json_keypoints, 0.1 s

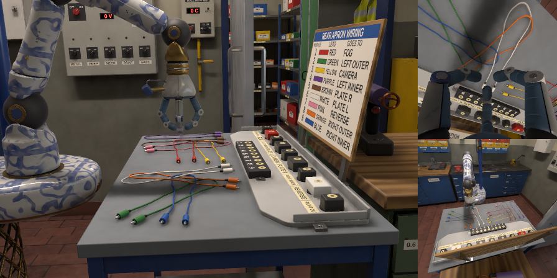R 477 -48 993, 0 0 -100, 0 100 0, 24, tips 0 -20 133, 17 10 133, -18 10 133. Base. Camera 513 -1078 1203, 4 97 -22, 100 -4 -3
{"arm": {"points": [477.3, -48.2, 1112.7, 477.2, -70.3, 992.7, 477.3, -26.2, 992.6], "thumb": [0.0, -20.0, 132.6], "index": [17.5, 10.0, 132.8], "middle": [-17.7, 9.6, 132.5]}, "base": [0.0, 0.0, 0.000]}

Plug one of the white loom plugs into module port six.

{"arm": {"points": [499.3, -38.2, 1126.5, 499.2, -60.1, 1006.5, 499.4, -16.4, 1006.4], "thumb": [0.0, -19.9, 132.5], "index": [17.7, 10.0, 133.0], "middle": [-17.8, 9.6, 132.4]}, "base": [-0.1, 0.1, 0.000]}
